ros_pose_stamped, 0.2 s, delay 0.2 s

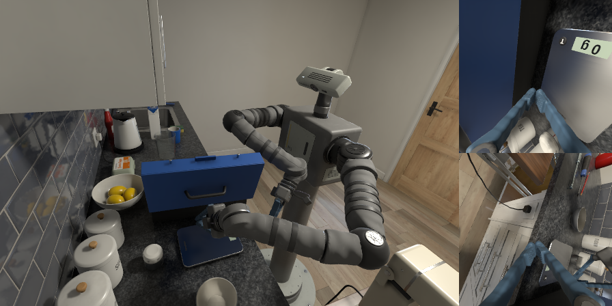R 365 231 966, 59 34 -73, 58 45 67, 0. L 609 152 1001, 22 -73 -65, 1 67 -74, 0. Camera 764 732 1630, -35 -80 -49, -93 37 6
right_pose: {position: {x: 0.3654, y: 0.2313, z: 0.9657}, orientation: {x: 0.426, y: 0.828, z: 0.305, w: 0.199}}
right_gripper: {position: 0.0000}
left_pose: {position: {x: 0.6087, y: 0.1523, z: 1.0006}, orientation: {x: -0.040, y: 0.908, z: -0.404, w: 0.106}}
left_gripper: {position: 0.0000}

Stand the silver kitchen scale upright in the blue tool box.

right_pose: {position: {x: 0.4026, y: 0.2569, z: 0.9588}, orientation: {x: 0.493, y: 0.761, z: 0.354, w: 0.230}}
left_pose: {position: {x: 0.6228, y: 0.1117, z: 0.9663}, orientation: {x: -0.041, y: 0.903, z: -0.412, w: 0.114}}
